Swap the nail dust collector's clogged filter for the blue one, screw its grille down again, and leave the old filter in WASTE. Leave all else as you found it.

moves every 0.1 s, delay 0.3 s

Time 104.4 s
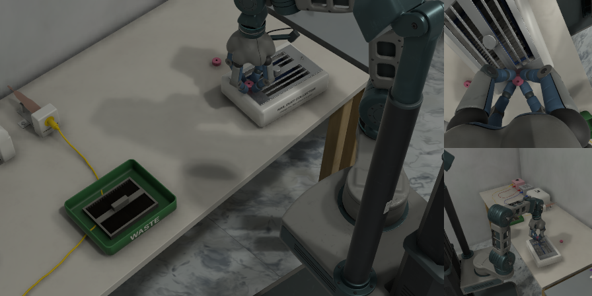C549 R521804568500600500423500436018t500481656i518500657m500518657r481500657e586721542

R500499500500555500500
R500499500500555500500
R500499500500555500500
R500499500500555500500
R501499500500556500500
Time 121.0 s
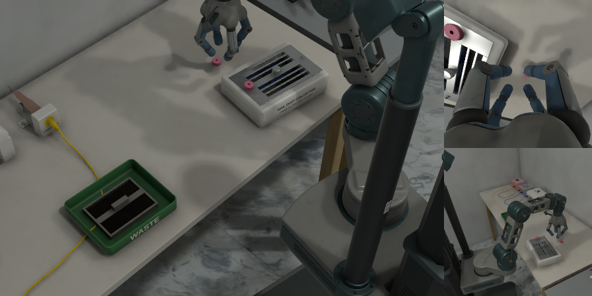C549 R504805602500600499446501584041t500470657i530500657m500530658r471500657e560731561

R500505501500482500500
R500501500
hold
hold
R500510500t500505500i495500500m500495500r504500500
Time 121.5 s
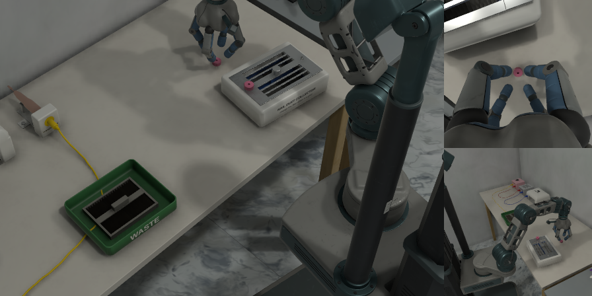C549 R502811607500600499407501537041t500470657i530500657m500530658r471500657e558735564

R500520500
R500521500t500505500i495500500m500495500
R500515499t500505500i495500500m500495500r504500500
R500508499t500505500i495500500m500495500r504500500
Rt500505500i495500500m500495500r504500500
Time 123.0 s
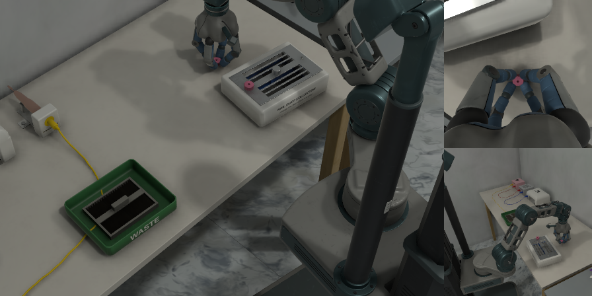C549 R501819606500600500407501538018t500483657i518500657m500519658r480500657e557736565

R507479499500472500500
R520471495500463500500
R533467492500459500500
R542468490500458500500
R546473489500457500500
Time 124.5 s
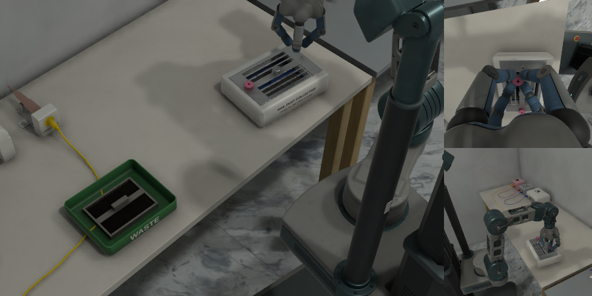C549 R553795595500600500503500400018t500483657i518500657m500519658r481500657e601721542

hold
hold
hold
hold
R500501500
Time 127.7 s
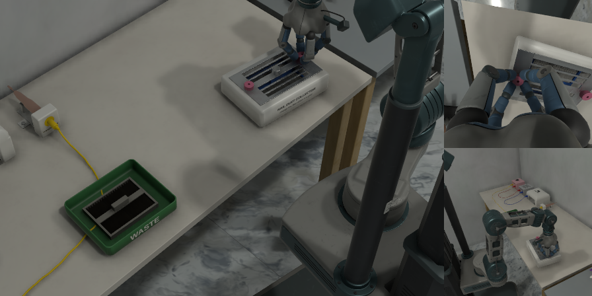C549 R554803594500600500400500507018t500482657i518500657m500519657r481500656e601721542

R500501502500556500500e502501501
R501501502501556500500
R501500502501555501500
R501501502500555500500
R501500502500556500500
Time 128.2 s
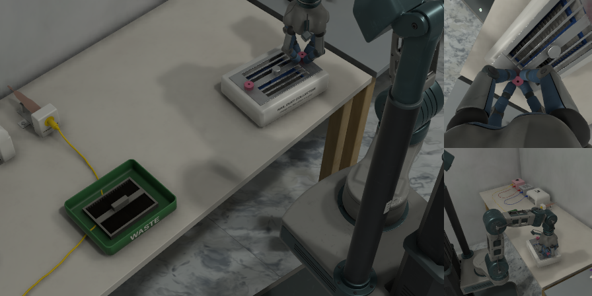C549 R554803594500600500455500589018t500482657i518500657m500519657r481500656e601721542

R501500501500556500500
R501500501500556500500
R501501501500556500500
R501500501501555500500
R501500501501555500500
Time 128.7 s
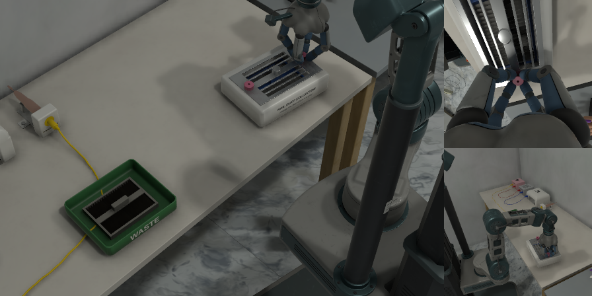C549 R554803594500600500554500584018t500482657i518500657m500519657r481500656e600721542

R501501501500556500500e500500500
R501500501500556500500
R501500500500551500500t500507497i489500495m500488494r511500495
R501500500500533500500t500502499i497500498m500496498r504500498
Rt500499500i501500500m500501500r499500500
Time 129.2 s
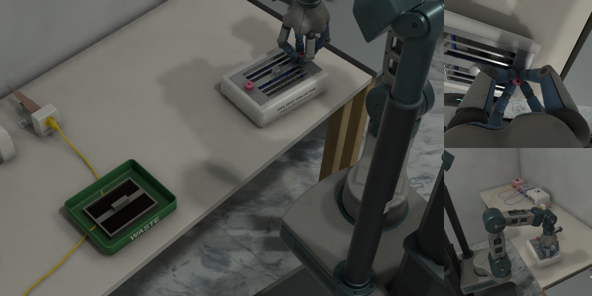C549 R554804594500600500600500496018t500482657i518500657m500519657r481500657e599721541

Rt500497500i503500500m500503500r497500500
R500501499500496500500t500495500i505500500m500505500r495500500
R500501499500476500500t500493500i507500500m500507500r493500500
R500500500500455500500m500505500r495500500
R500499500500447500500t500497500r498500500
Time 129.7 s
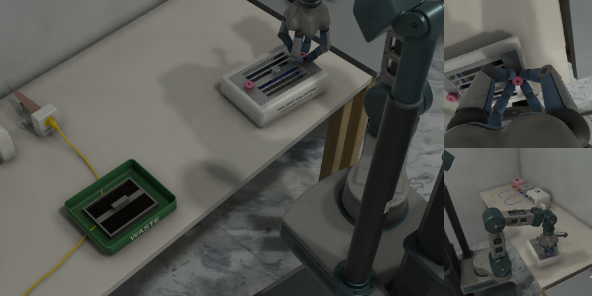C549 R554804594500600500591500458023t500479658i520500657m500521657r478500657e599721540

R500500500500445500500
R499500500500445500500
R499500500500445500500
R500500500500445500500r500500501
R500500500500445500500
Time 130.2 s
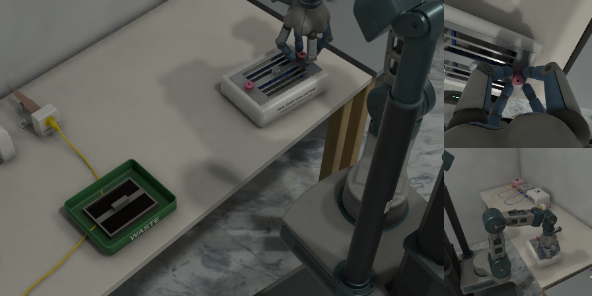C549 R554804594500600500591500541034t500473658i526500657m500527658r473500657e600721541

R500500500500445500500
R500500500500445500500
R500500500500445500500e504502503
R500500501500445500500
R501500500500445500500
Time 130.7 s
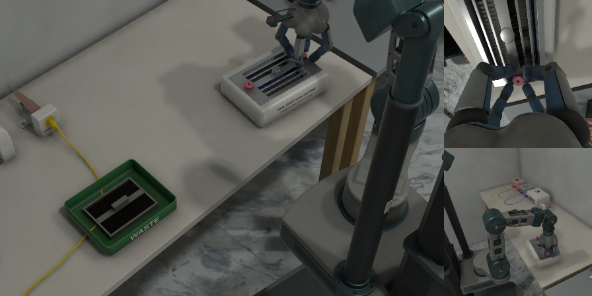C549 R554804594500600500511500599034t500473658i526500657m500527658r473500658e600721541

R499500500500445500500
R500499500500445500500
R500500500500445500500
R500500500500445500500
R500500500500445500500
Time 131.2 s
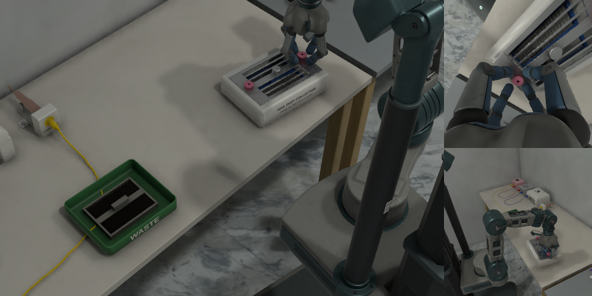C549 R554804594500600500420500560034t500473658i526500657m500527658r473500658e601722542

R500500500500445500500
R500500500500445500500
R500500500500444500500
R500500499501444500500
R500500500501445500500
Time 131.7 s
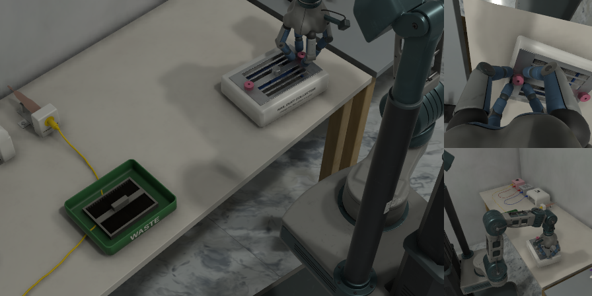C549 R554804594500600500408500462034t500473658i526500657m500527658r473500658e601722543

R500500500500446500500t500505500i496500500m500495500r506500500
R500500500500445500500
R500500500500448500500t500505500i496500500m500495500r506500500
R500499500500468500500t500505500i495500500m500495500r506500500
R500500500500489500500t500505500m500495500r506500500
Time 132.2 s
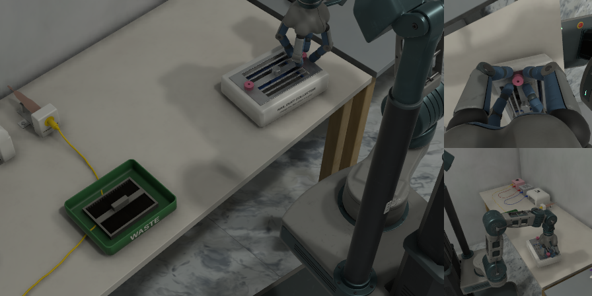C549 R554804594500600500486500401030t500476658i525500657m500525658r475500658e602722542

Rt500505500i496500500m500495500r501500499
Rt500502499i499500499m500498499r503500498
R500500500500504500500t500505497i494500497m500493496r509500495
R500500500500523500500t500509495i488500494m500487493r516500493
R500500500500544500500t500508496i490500495m500488494r514500494
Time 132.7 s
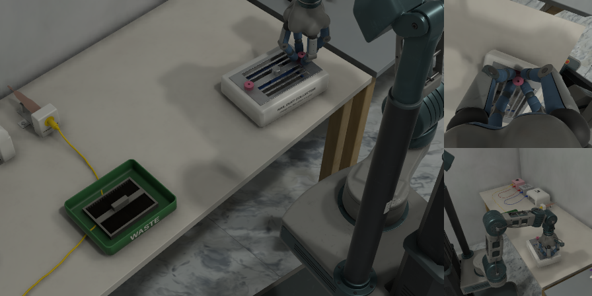C549 R554804594500600500525500403021t500481659i520500658m500520659r480500659e602722543

R500500500500553500500i490500495e502501501
R500500500500555500500t500509496i488500495m500487494r514500494
R500499499500555500500i487500494m500485493r515500493
R500500500500555500500t500510495i486500494r517500492
R500500500500555500500i486500493r516500492
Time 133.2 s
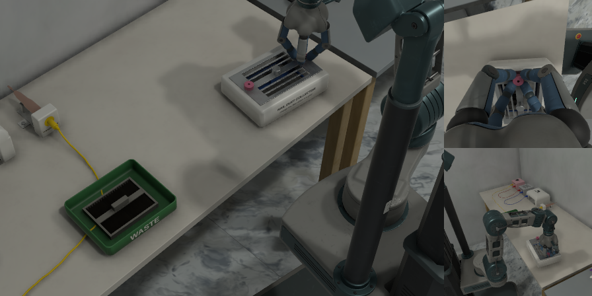C549 R554804594500600500462500407019t500482657i519500657m500519657r482500658e602722543

R500499500500556500500
R500499500500556500500
R500500500500555500500
R500500500499555500500
R500499500500555500500
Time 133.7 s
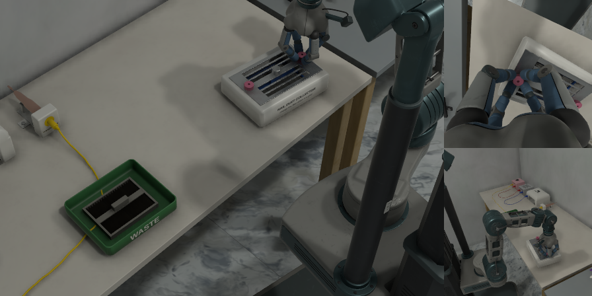C549 R554804594500600500401500486018t500482657i519500657m500519657r482500658e602721542

R500499500500555500500
R500499500500555500500e501501501
R500499500500555500500
R500499500500555501500
R500499500500555501500
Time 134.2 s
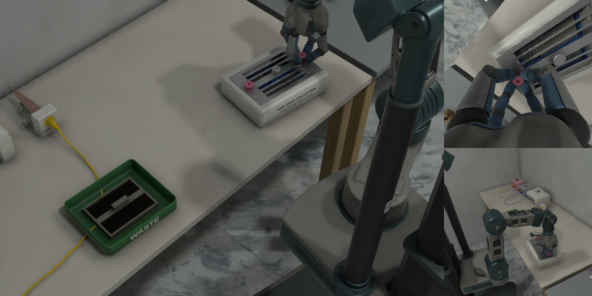C549 R554804594500600500437500578018t500482657i519500657m500519657r482500658e601721542

R500499500500555500500
R500499501500556500500
R500499501500556500500
R500499500500555500500
R500499500500555500500e501500500
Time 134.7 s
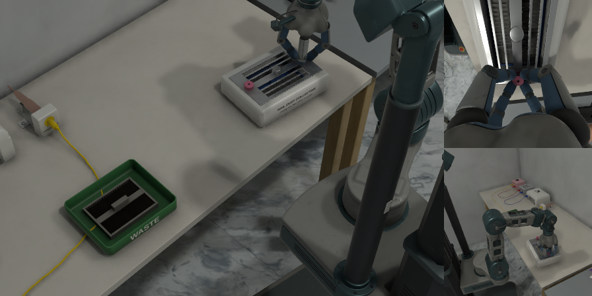C549 R554804594500600500535500594018t500482657i519500657m500519657r482500658e600721541

R500499500500555500500
R500499500500555500500
R500499500500555500500
R500499500501552500500t500507496i490500495m500489494r512500494
R500499500500533500500t500503499i496500498m500496498r504500498
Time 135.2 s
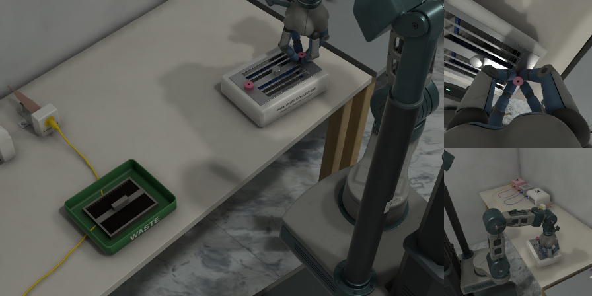C549 R554804594500600500599500517018t500482657i519500657m500519657r482500658e599721541

R501499500500512500500t500499500i501500500m500501500r499500500
Rt500497500i503500500m500503500r497500500
R500499500500496500500t500495500i505500500m500505500r495500500
R500500500500476500500t500493500i507500500m500506500r492500499
R500500500500455500500t500495500i504500500r494500499
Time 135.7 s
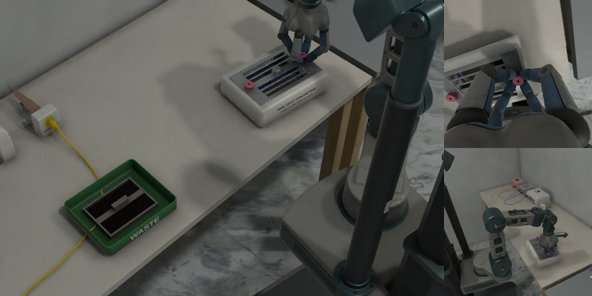C549 R554804594500600500591500458021t500480658i520500657m500520658r480500658e599721540

R500500500500447500500r497500499
R500500500500445500500
R500500500500445500500
R500500500500445500500
R500500500500445500500i501500500
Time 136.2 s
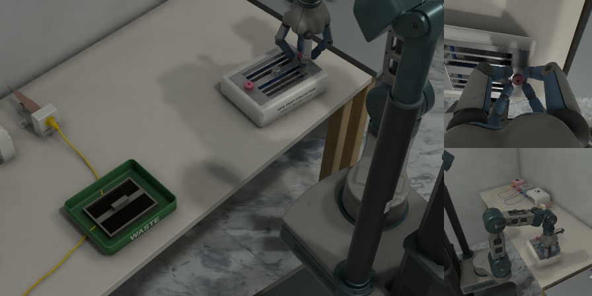C549 R554804594500600500598500521034t500473657i526500657m500526658r473500657e599721541

R500500500500445500500e505502503
R500500500500445500500
R501500500500445500500
R499500500500445500500
R500500500500445500500
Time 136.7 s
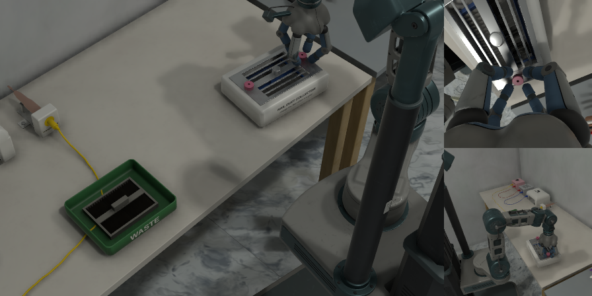C549 R554804594500600500531500595034t500473657i527500657m500527658r473500657e601721542

R500500500500445500500
R500500500500445500500
R500500500500445500500
R500500500500445500500
R500500500500445500500
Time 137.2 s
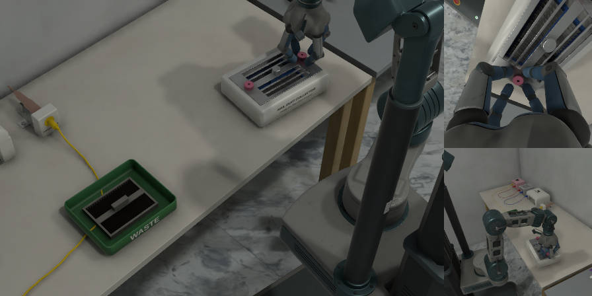C549 R554804594500600500434500575034t500473657i527500657m500527658r473500657e601722542

R500500500500445500500
R500500500500445500500
R500500500501445500500
R500500499501444500500
R500500499500444499500
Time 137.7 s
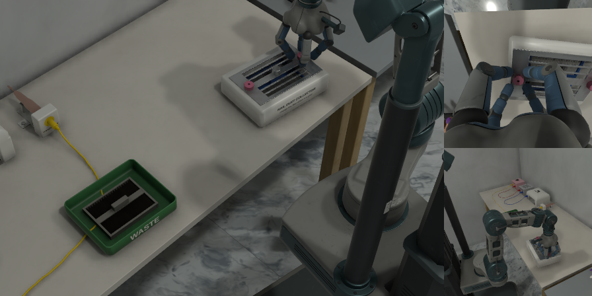C549 R554804594500600500402500482034t500473657i527500657m500527658r473500657e601722542

R500500500500445499500
R500500500500446500500t500505500i496500500m500495500r504500500
R500499500500445500500
R500499500500449500500m500495500
R500500500500468500500t500505500i496500500m500494500r504500500
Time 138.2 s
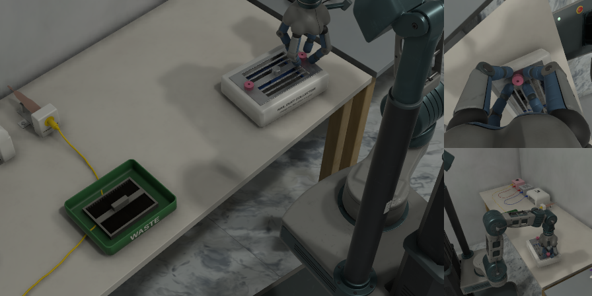C549 R554804594500600500466500406034t500473657i527500657m500527658r473500657e602722542

R500500500t500505500i496500500m500495500r504500500
R499500500500498500500t500502500i496500500m500494500
Rt500499499i496500500m500500499r504500500
Rt500502499i499500500m500497499r501500500
R500500500500504500500t500507498i495500498m500491496r506500498
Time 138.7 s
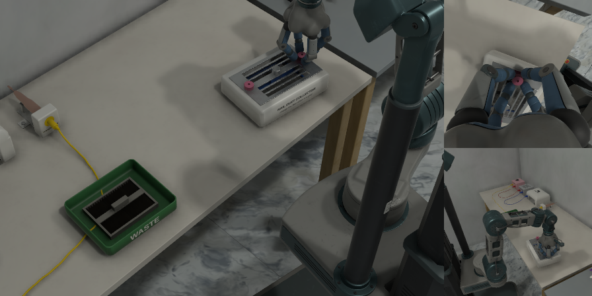C549 R554804594500600500525500403021t500480658i521500657m500520658r479500657e602722543

R500500500500523500500t500510496i489500494m500485493r511500494
R500500500500544500500t500512495i485500492m500482491r515500492e503502500
R500500500500554500500
R500500500500555500500r513500493
R500500500500555500500t500510495
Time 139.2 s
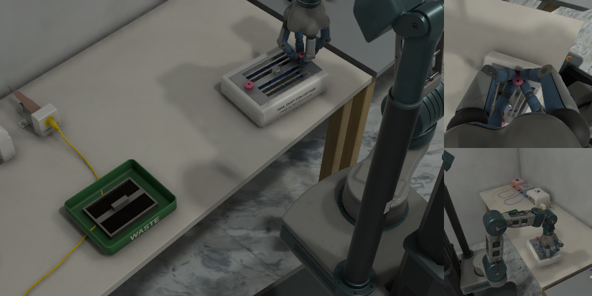C549 R554804594500600500502500400019t500481657i519500657m500519658r481500657e602722543

R500500500501555500500
R500500500500555500500
R500500500500556500500
R500500500500556500500
R500500500500555500500
